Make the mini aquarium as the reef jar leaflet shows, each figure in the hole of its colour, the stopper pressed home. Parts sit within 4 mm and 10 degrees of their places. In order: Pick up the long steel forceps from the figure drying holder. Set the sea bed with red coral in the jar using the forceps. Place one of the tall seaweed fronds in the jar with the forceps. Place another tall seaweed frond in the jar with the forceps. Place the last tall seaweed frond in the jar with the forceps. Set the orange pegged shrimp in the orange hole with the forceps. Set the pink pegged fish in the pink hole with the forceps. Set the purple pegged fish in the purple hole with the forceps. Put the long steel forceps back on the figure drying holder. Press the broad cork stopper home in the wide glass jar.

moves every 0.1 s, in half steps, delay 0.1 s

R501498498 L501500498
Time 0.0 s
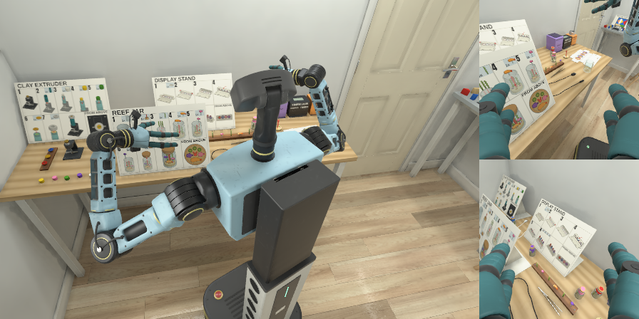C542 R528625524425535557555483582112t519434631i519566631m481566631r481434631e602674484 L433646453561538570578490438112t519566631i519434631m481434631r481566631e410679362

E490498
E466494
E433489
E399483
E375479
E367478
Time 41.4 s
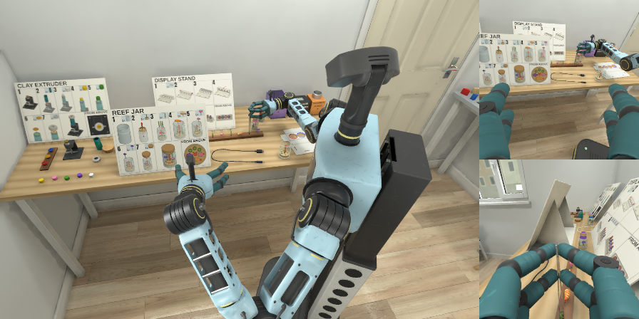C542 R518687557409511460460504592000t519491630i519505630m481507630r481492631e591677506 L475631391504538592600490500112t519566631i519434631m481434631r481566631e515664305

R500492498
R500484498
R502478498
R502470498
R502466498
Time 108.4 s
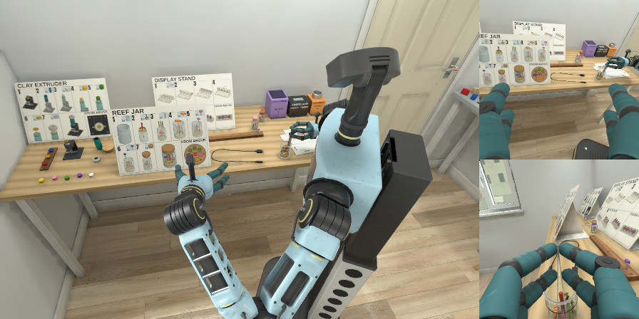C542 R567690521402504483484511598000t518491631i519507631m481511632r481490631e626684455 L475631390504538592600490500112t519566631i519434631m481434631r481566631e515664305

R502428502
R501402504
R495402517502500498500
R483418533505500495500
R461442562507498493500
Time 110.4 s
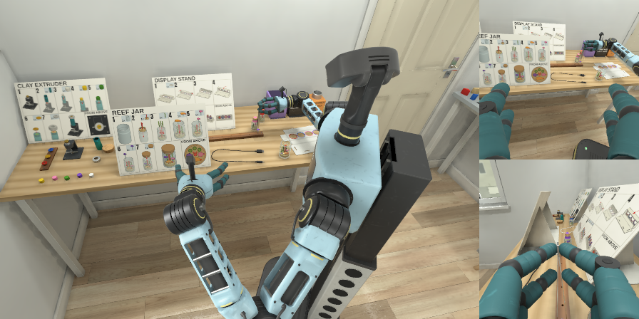C542 R530681559403510480480506598000t518491631i519507631m481511632r481490631e610679499 L475631391504538592600490500112t519566631i519434631m481434631r481566631e515664305

hold
hold
R501508496504500501500
R501518494506500501500
R501530494
R501536496
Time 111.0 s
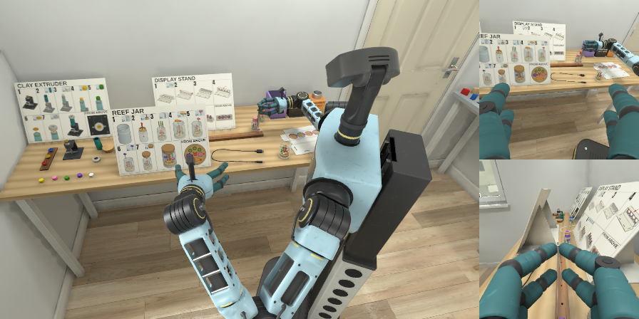C542 R530682559403511480480505598000t518491631i519507631m481511632r481490631e610679498 L475631391504538592600490500112t519566631i519434631m481434631r481566631e515664305

R503534496
R502528498e498500500
R502518498e500498500
Re502498502
hold
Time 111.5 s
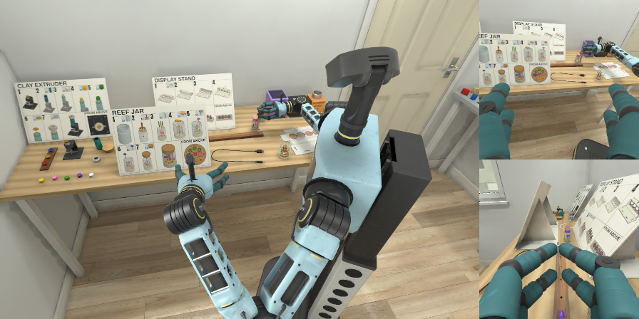C542 R530688559403511480480503598000t518491631i519507631m481511632r481490631e609680498 L475631391504538592600490500112t519566631i519434631m481434631r481566631e515664305

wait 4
R501498496
R501496496500500502500
hold
hold
R502498498
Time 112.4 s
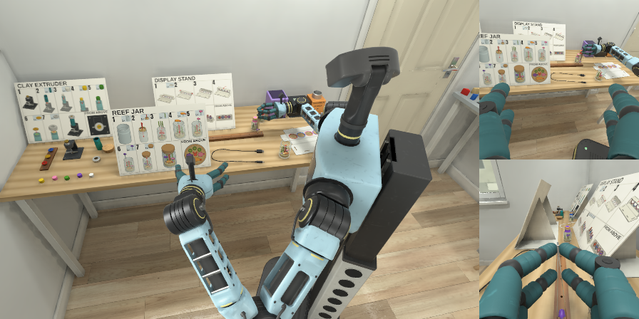C542 R530689559403511480480503598000t518491631i519507631m481511632r481490631e609680498 L475631391504538592600490500112t519566631i519434631m481434631r481566631e515664305

hold
hold
Ri500501500m500494499r500504500
hold
Rt500502499i500498499m500497499r500502499
Rt500505498i500492497m500494497r500506497
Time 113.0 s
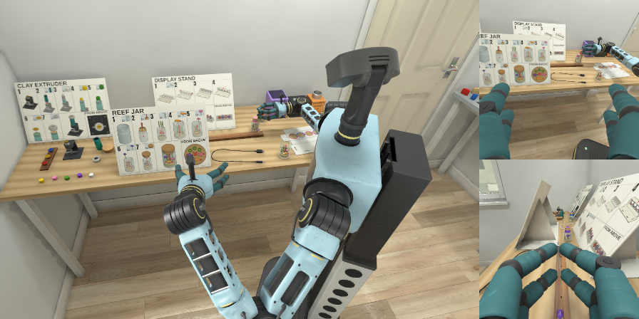C542 R530689559403511480480503598001t518491631i519508631m481509632r481491632e609680497 L475631391504538592600490500112t519566631i519434631m481434631r481566631e515664305

Rt500508496i500488495m500489494r500511494
Rt500509497i500488495m500487494r500512494
R502496498t500508496m500488494
R502492498
R502486498
